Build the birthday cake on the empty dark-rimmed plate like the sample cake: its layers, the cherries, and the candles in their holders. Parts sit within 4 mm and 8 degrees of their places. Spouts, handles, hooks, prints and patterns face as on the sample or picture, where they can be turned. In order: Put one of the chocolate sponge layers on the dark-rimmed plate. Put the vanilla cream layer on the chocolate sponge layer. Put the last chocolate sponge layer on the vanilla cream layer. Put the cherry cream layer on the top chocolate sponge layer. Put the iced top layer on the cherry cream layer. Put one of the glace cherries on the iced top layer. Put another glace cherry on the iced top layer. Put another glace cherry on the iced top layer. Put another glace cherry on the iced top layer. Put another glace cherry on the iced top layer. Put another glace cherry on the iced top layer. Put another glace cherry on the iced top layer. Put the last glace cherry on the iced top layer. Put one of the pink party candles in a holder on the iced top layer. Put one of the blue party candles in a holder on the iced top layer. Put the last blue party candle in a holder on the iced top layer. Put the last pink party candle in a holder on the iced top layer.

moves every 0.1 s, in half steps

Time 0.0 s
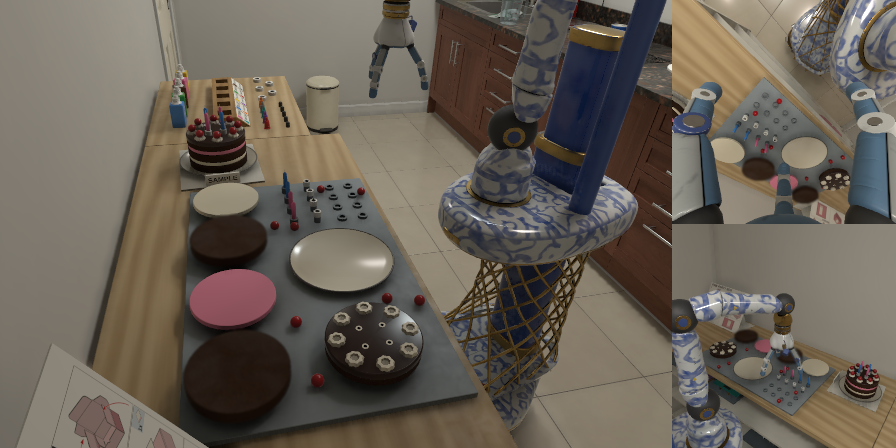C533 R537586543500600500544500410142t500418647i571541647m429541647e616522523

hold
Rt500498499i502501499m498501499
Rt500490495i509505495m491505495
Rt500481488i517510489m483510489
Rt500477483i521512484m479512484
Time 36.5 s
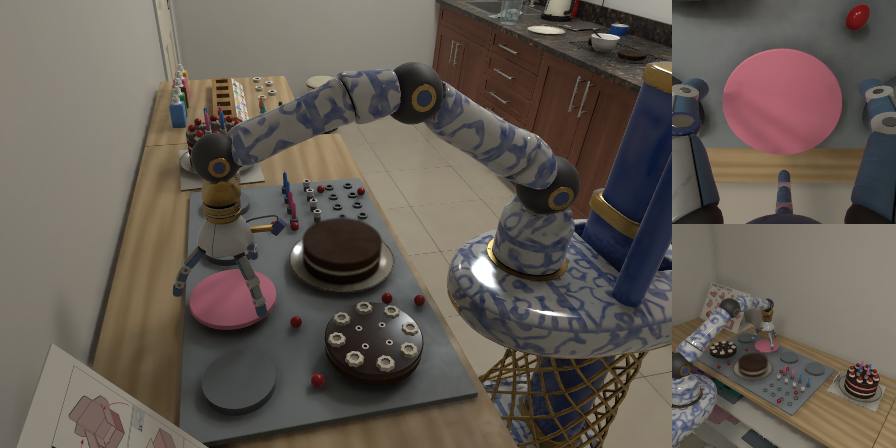C533 R458642423499600500469500405142t500408640i579546641m421546641e535560445

hold
hold
R500506503
R499514504
R499522504
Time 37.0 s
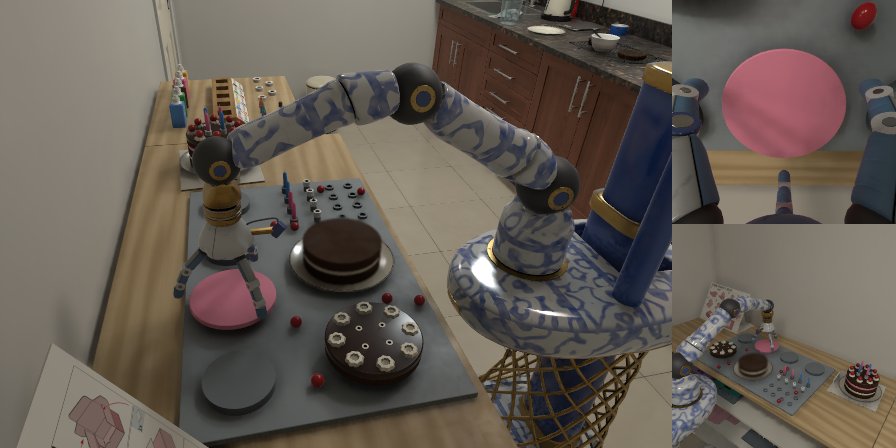C533 R458644424499600500469500405142t500408640i579546641m421546641e534560446

R499526501
R500522500
R500514500
R500506500
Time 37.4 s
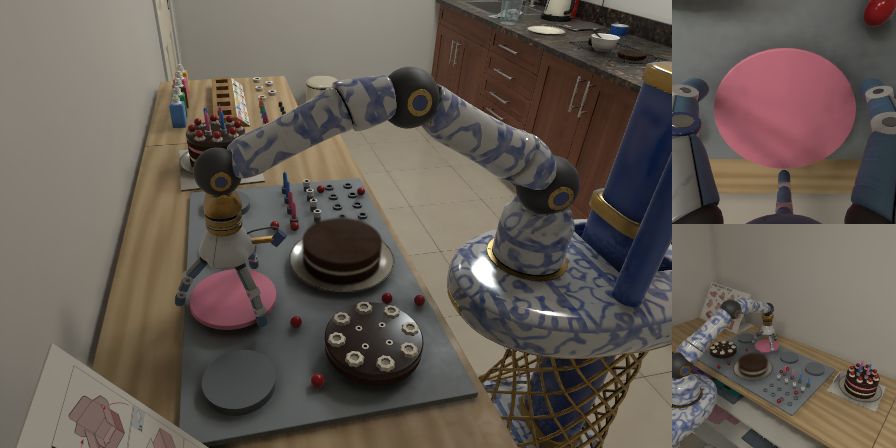C533 R458648424499600500469500405142t500408640i579546641m421546641e533562446

hold
R500500500500500497500
Rt500503503i498499502m502498502
R500500500500500500500t500505504i496498503m504497503
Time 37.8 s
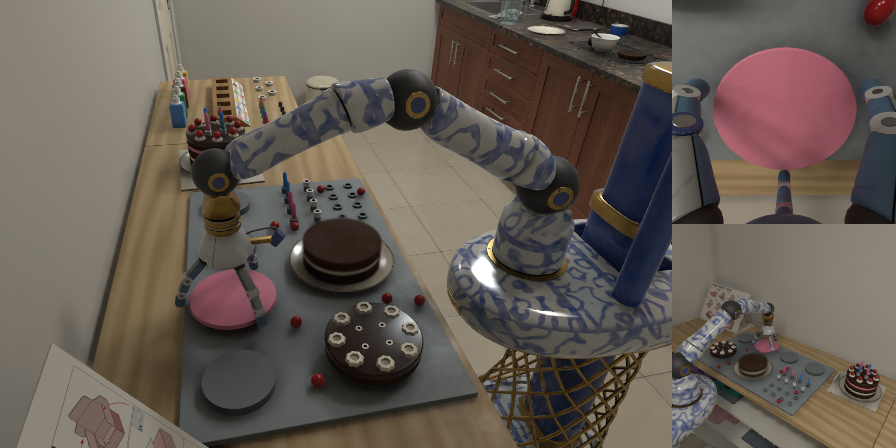C533 R458649424501600500469500405142t500410642i579545642m422545642e533563446

Rt500506503i495497503m504497503
Rt500505503i494497504m505497503
Ri495497503m504498503
Rt500502501i501500500m504498503
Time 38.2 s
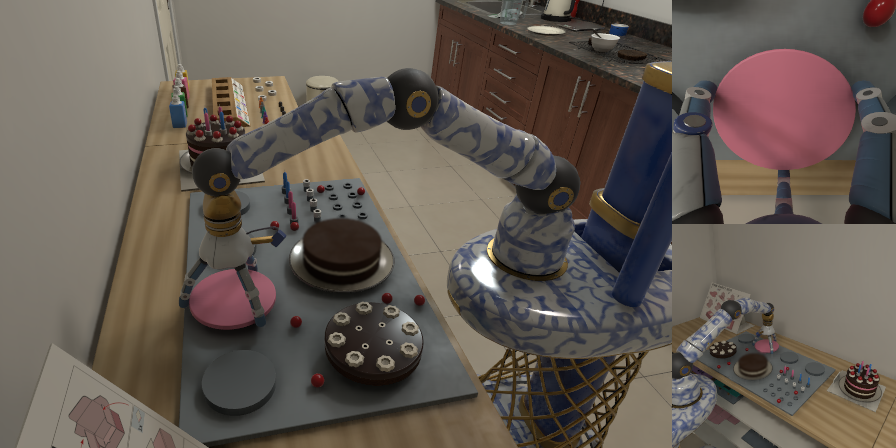C533 R458648424500600500469500405142t500415645i574543645m426543645e533562446

Rt500500499i497498501m502499501
Rt500503500i492495503m507496502
Rt500505502i488494505m509495503
Ri490495504
Rt500505502m507496503
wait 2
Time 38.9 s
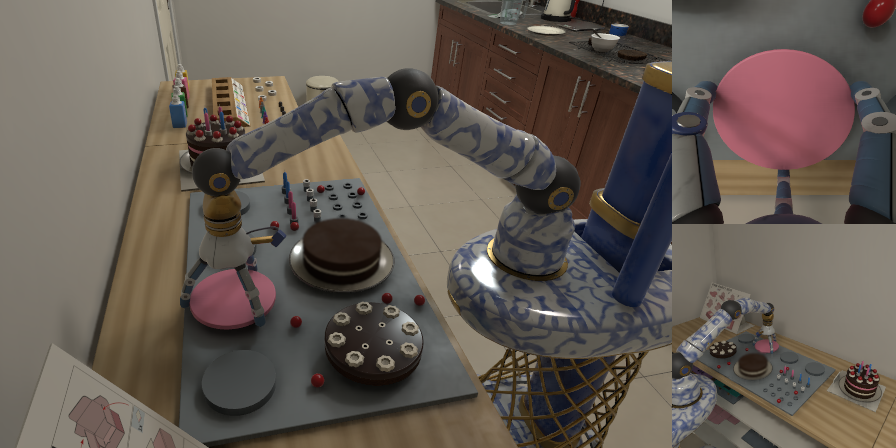C533 R458648424500600500469500405142t500416645i573542645m427541645e533562446

R500490500
R501476501
R509462505
R517454511
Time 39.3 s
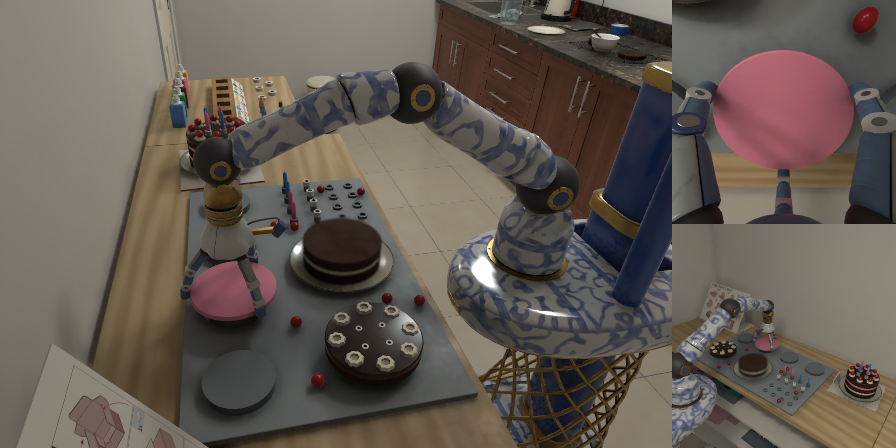C533 R459643425500600500469500405142t500416645i572542645m427541645e534560446

R532456522
R548462531t500505502i493495503
R565468542
R576474550
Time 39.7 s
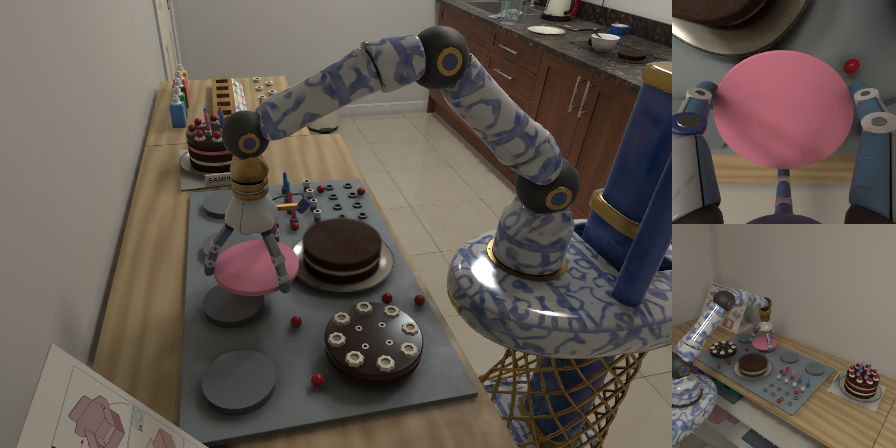C533 R469636431500600500469500405142t500416645i572541646m428541645e544547451

R581480554
R584488554
R584492554
R584496554
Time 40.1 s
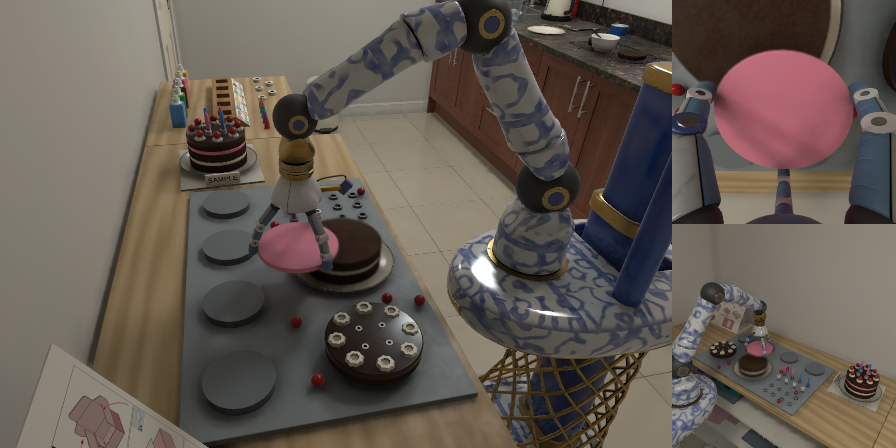C533 R489633445499600500469499405142t500416645i572541646m428541646e560534457

R581498554
R574500550
R562502542
R550502534t500506502i495496502m505496502
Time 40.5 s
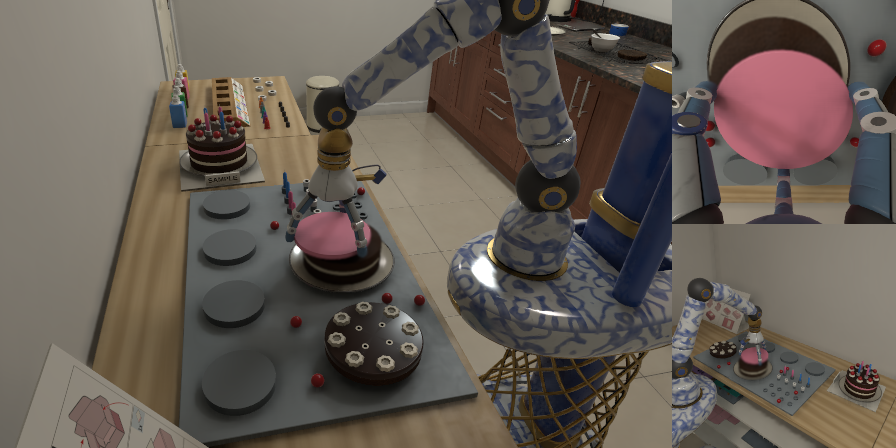C533 R504633455500600500469499405142t500416645i571541646m428541646e573528459

R533502523501500499500
R519500512
R509500505
hold
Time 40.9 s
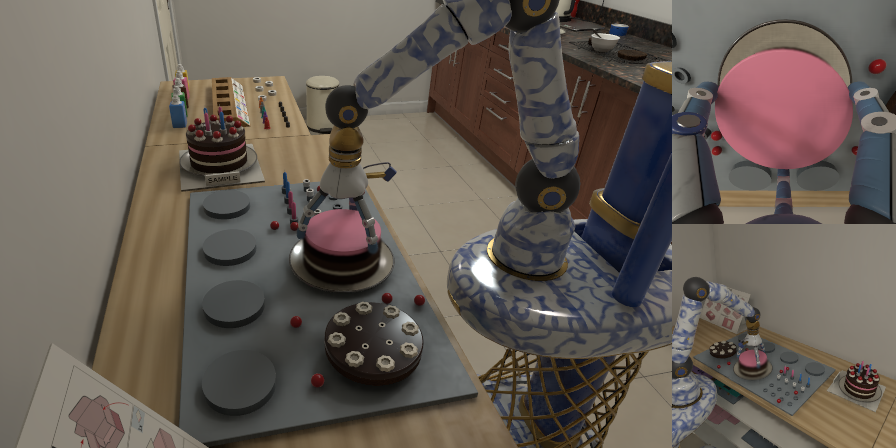C533 R508633457500600500469500405142t500417645i572541646m428541646e577526460

hold
hold
hold
R500508500
R500516500
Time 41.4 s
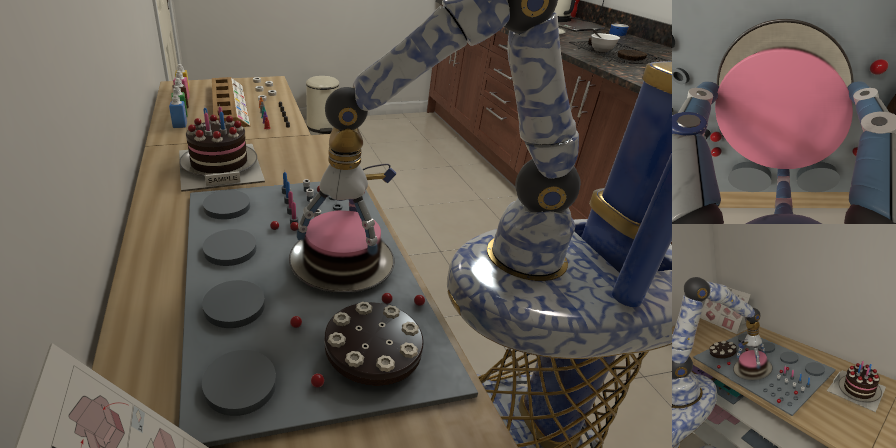C533 R508635457500600500469500405142t500417645i571541646m428541646e577526460

R500516500
R501514499t500504501i496497502m503497502
Rt500501501i499499501m501499501
Rt500499500i501500500m500501500
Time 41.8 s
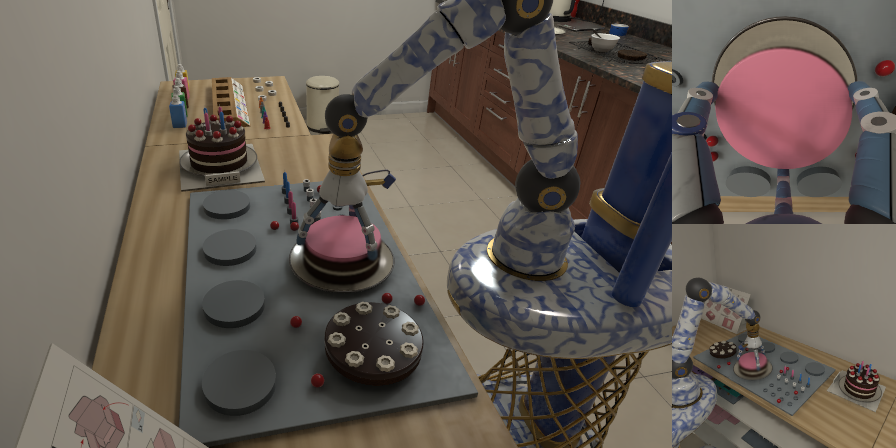C533 R508637457500600500469500405142t500416645i572541646m427541645e575527460

R500500500t500499500i501501500m499501500
Rt500498499i502501499
Rt500498499i502501499m498501499
Rt500495497i504503497m496502497
Rt500493495i507504495m494504495
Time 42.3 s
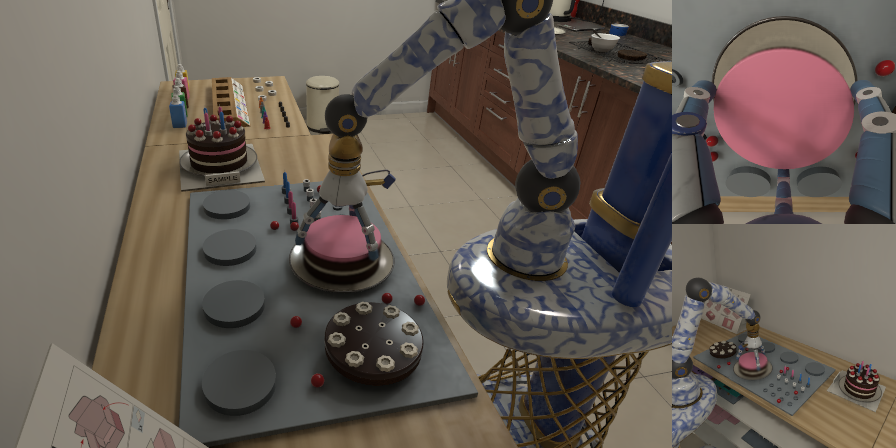C533 R508637457500600500469500405142t500413644i575543644m425543644e575527460

Rt500494496i505503496
hold
Rt500499500m499501499
Rt500501501
hold
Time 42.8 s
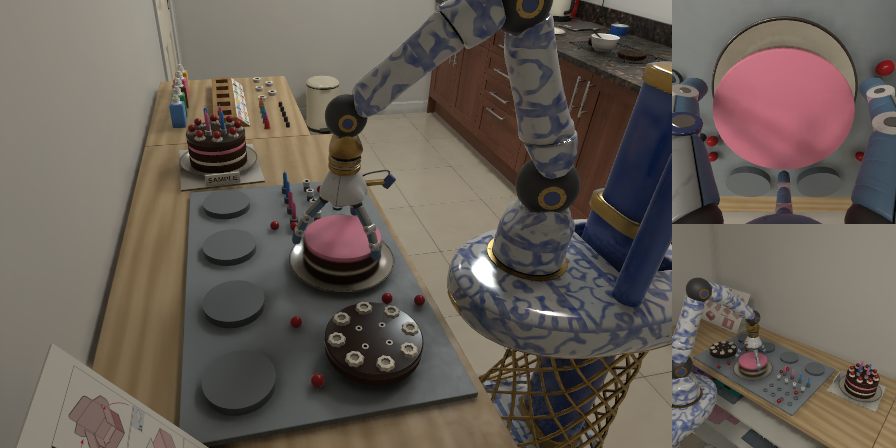C533 R508637457500600500469500405142t500408641i580546640m420546640e575527460

hold
R500488500
R501478499t500498499i501501499m499501499
R503474489
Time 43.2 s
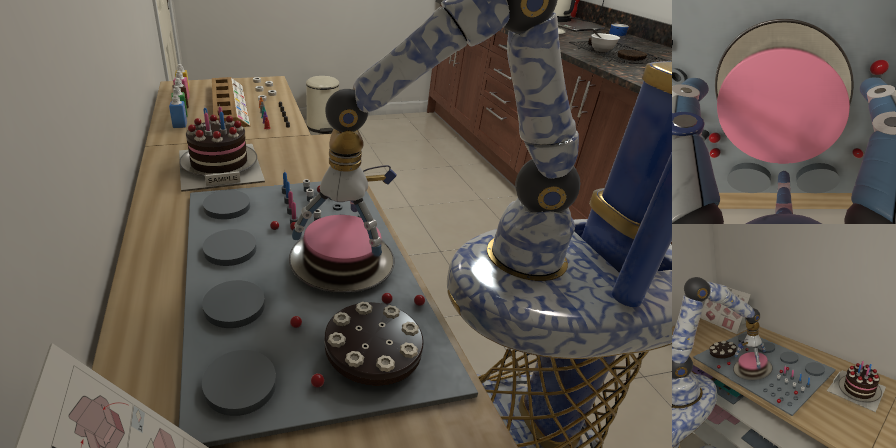C533 R508634457500600500469500405142t500407640i580546640m420546640e576526460

R505474474i501501499m499501499
R510480452t500499499
R515488429
R516496413
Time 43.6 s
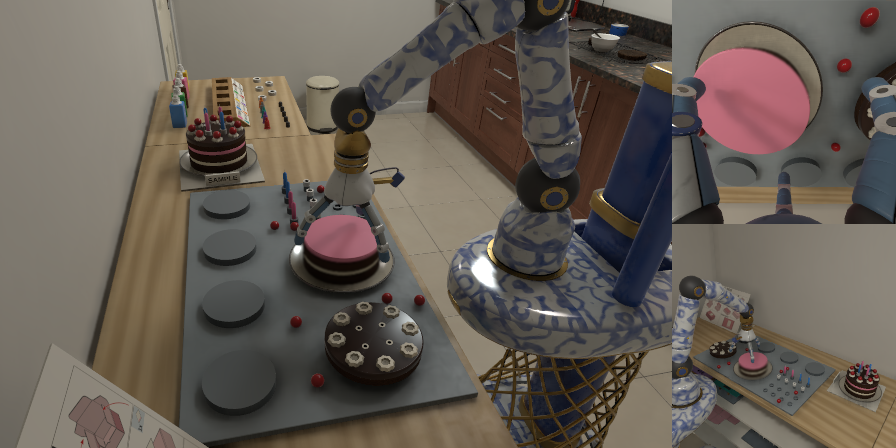C533 R511630444500600500469500405142t500406639i581547639m419547639e580525457

R516502408
R519506405
R520510403
R519512405
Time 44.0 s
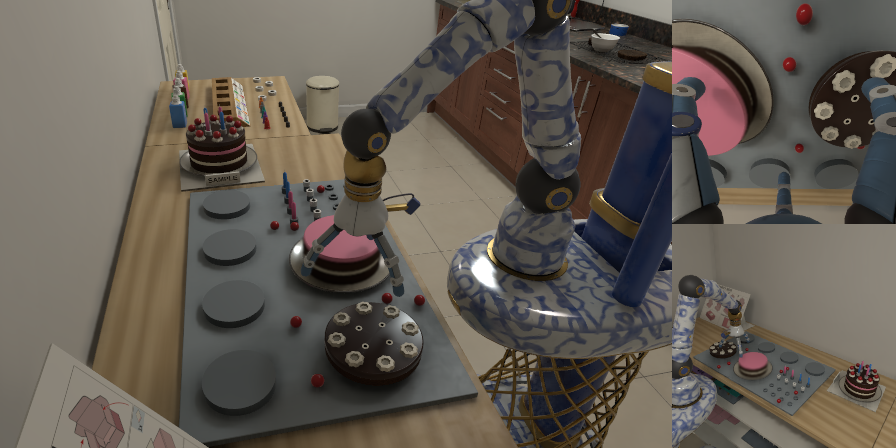C533 R515632423500600501469501405142t500406639i581547639m419547639e579526452

R519512408
R517512409
R516514416
R514512430
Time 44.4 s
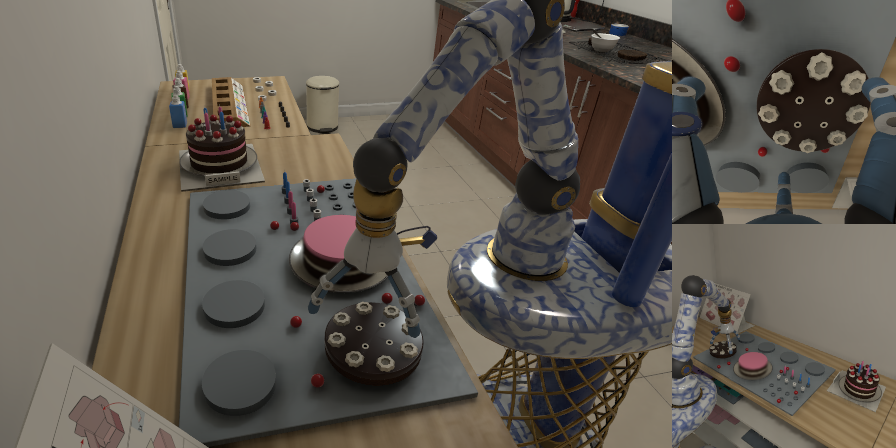C533 R519635403500600501469501405142t500406639i581547639m419547639e574528446

R511508447
R507506463
R505504477
hold
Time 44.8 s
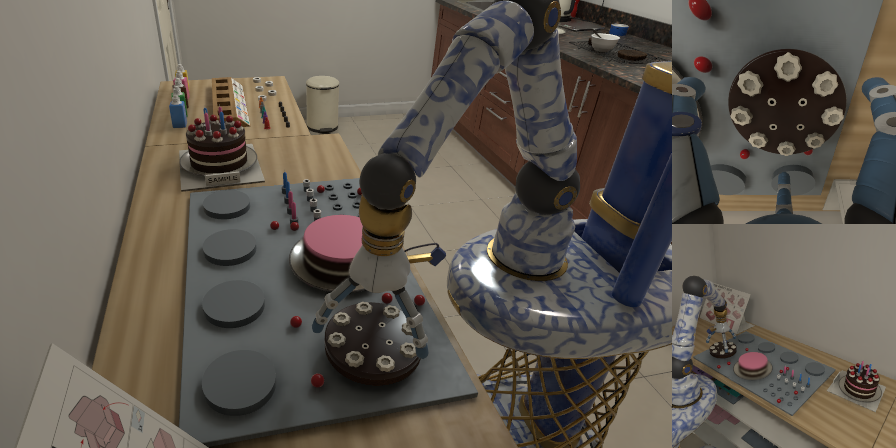C533 R520636396500600500469500405142t500406639i581547639m419547639e571530442

hold
hold
R500500500
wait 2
R499510499
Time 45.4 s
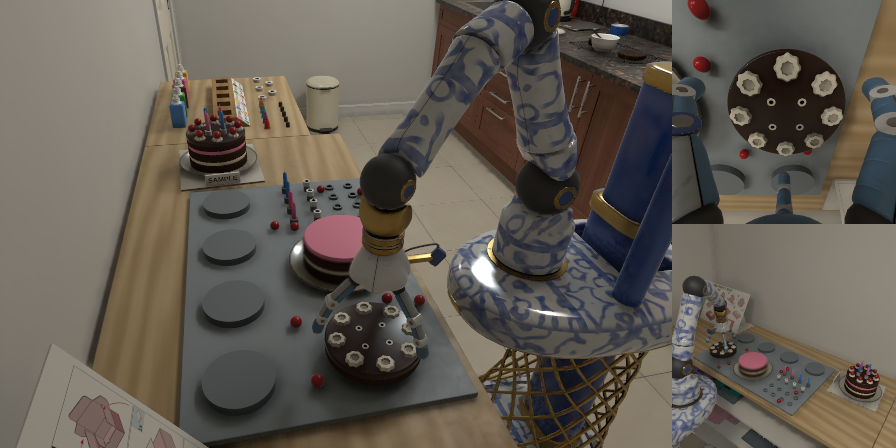C533 R520636396500600500469500405142t500406639i581547639m419547639e571530442

R498522496
R498534496
R500542497
R499536499
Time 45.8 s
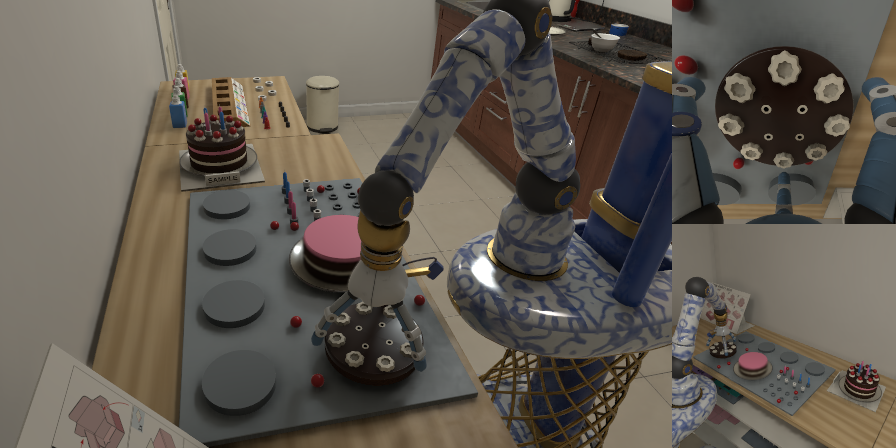C533 R520644395500600500469500405142t500406639i581547639m419547639e567532440

R500522500
R500510500
R500502500
hold
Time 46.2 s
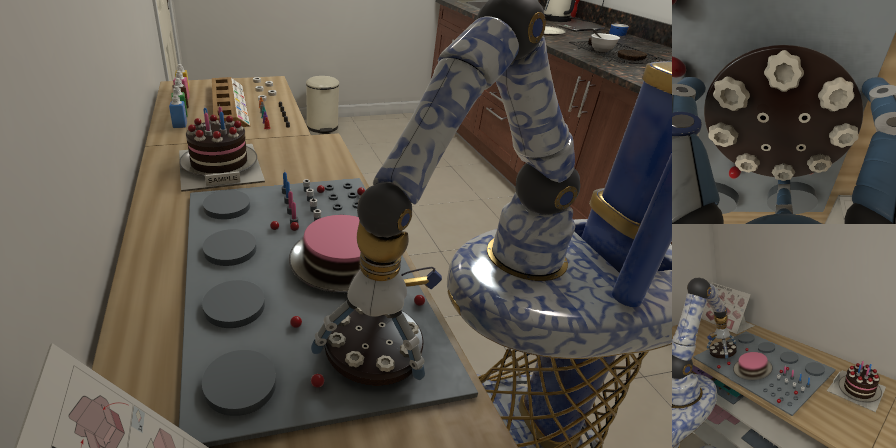C533 R520647395500600500469500405142t500406639i581547639m419547639e566533440

Rt500504503i498499502m502499502
Rt500506504i496498503m504498503
Rt500506503i496498503m504497503
Rt500505502i496497503m504497503
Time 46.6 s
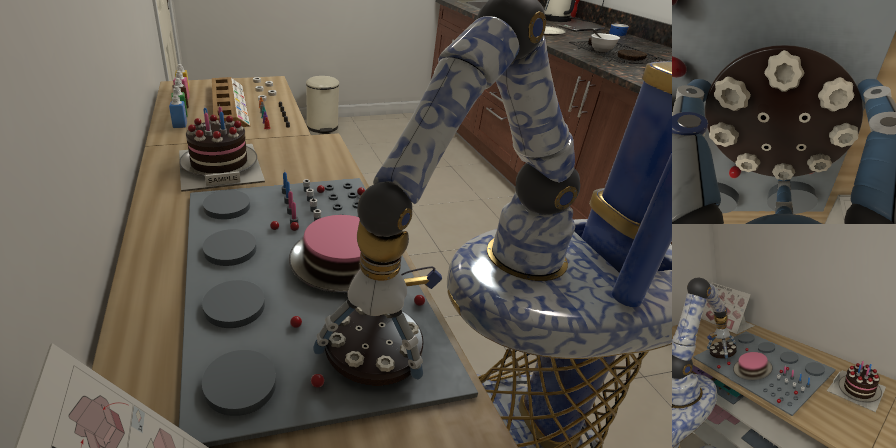C533 R520647395500600500469500405142t500412643i578545642m422545642e566533440

Rt500498499i496498503m504498503
Ri501500500m504498503
Rt500500499i497498501m502499501
Rt500505502i491495504m507496503
Rt500509504i486492506m512493505
Rt500509504i486493506m513493505
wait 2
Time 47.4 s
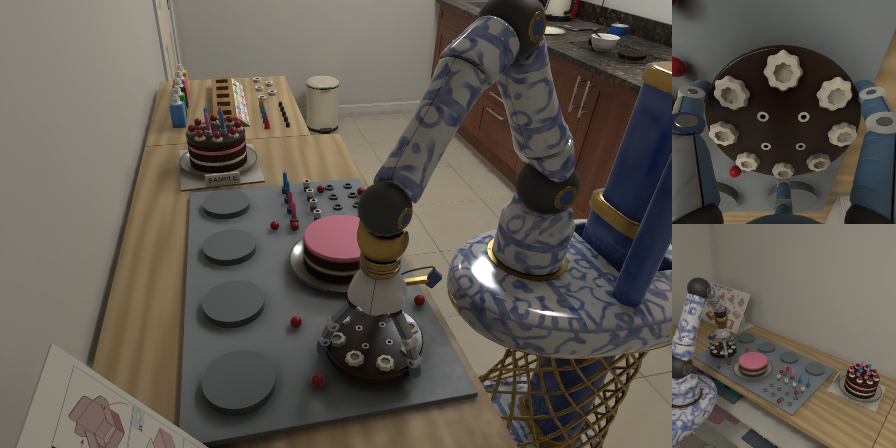C533 R520646395500600500469500405142t500413643i575543644m426542644e566533440

R500492500i488493505
R500478500
R499460504
R497448511
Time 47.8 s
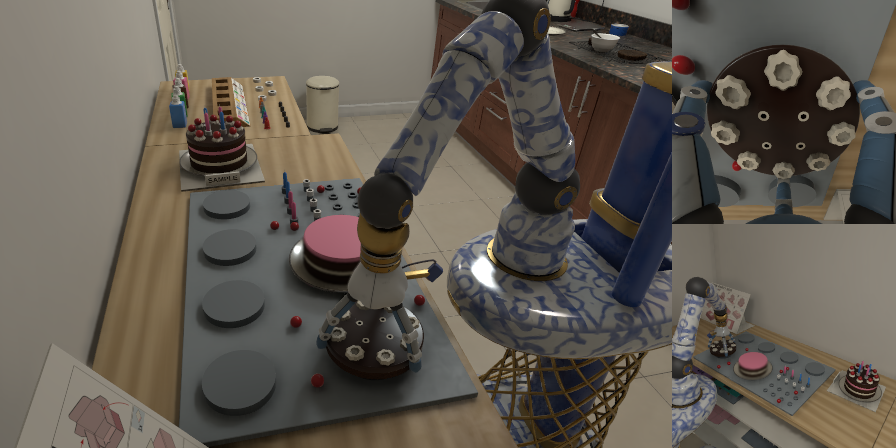C533 R520642396500600500469500405142t500414644i574542644m426542644e568531441

R496446521
R495448534
R492456550i489495504m513494505
R488464563
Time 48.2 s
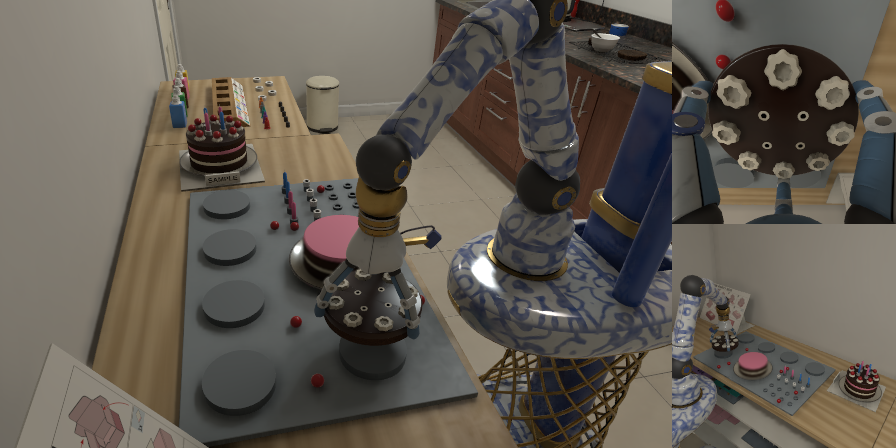C533 R518631403500600500469500405142t500415644i574541644m426542644e575527446

R487472575
R484478587
R481484592
R481492595
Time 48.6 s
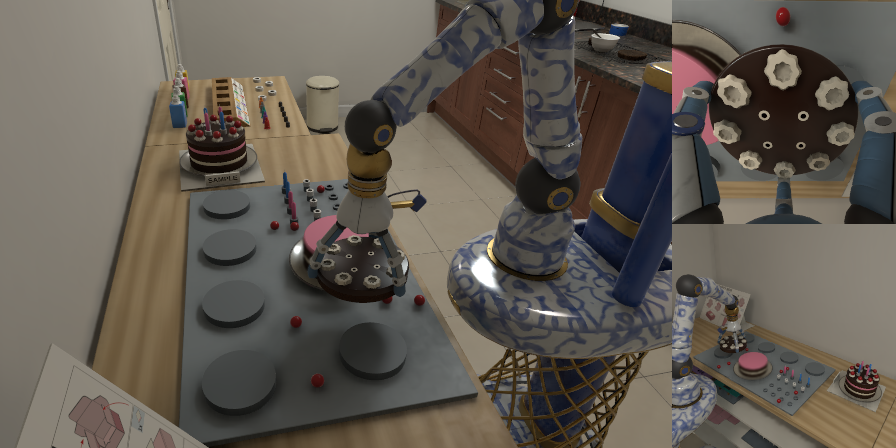C533 R515626422500600499469499405142t500415644i573541645m427542645e581525451

R483498597
R483502597
R483506594i491497503m512493504
R484508587
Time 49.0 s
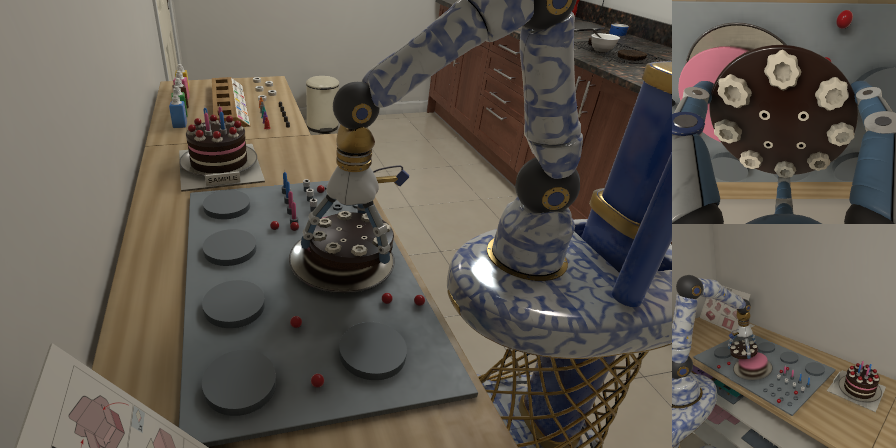C533 R511627443500600499469499405142t500415644i573541645m428542645e582525456

R487508573
R489506555
R493504537501500501500
R496500521
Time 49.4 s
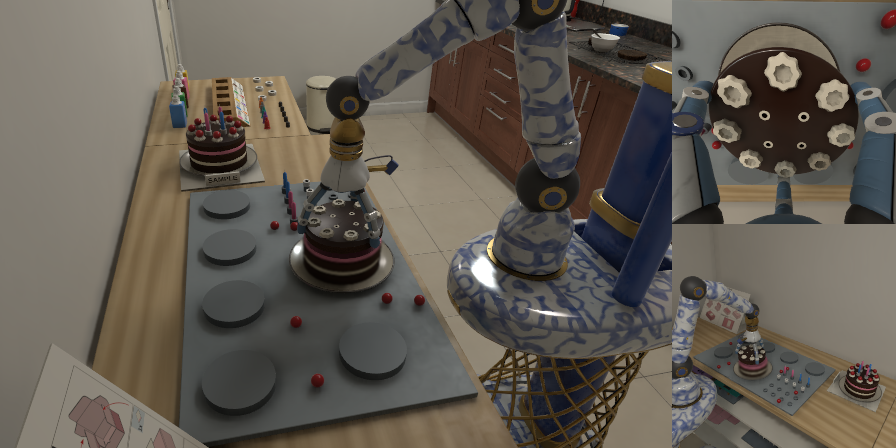C533 R508629456500600500470500405142t500414644i572542645m429541645e580525459

R499498510t499505502m509493504
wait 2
R500498500
Rt499506502i493495503
hold
